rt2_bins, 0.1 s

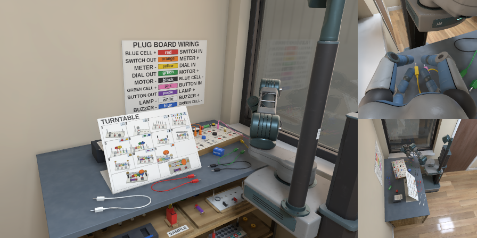R 353 -190 55, -76 28 -59, 63 52 -57, 30, tips 0 -25 158, 25 0 158, 0 25 158, -24 0 157. Base. Camera -467 866 610, 81 -49 -33, -51 -86 2

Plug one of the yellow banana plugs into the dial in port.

0 128 128 122 128 128 127 207 128 128 128 128 128 128 128 128 128 128 128 128 128 128 128
